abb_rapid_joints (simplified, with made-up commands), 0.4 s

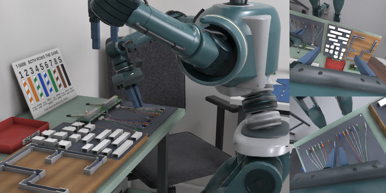R joints 85 30 -99 98 -70 84 -100, 362 -77 854, -43 11 -90, 26 96 -1, 11. L joints 132 50 -98 113 -56 102 -116, 353 200 1126, 0 0 -100, 0 100 0, 110. Torso joints 348. Base. Camera -212 1418 1376, 33 -90 -29, -94 -35 1
T_ROB_R: MoveAbsJ [85.0,30.2,-98.7,98.2,-69.7,83.6,-99.6], v10, fine, tool0;
T_ROB_R: g_MoveTo 11.0;
T_ROB_L: MoveAbsJ [131.7,50.3,-98.4,112.9,-56.2,101.5,-115.8], v10, fine, tool0;
T_ROB_L: g_MoveTo 110.0;
Set_torso [348.4];
Set_base [0.0,0.0,0.0];

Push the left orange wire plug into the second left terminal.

T_ROB_R: MoveAbsJ [80.0,20.5,-96.4,80.7,-58.3,95.3,-112.8], v200, fine, tool0;
Set_base [-0.2,-0.1,0.0];
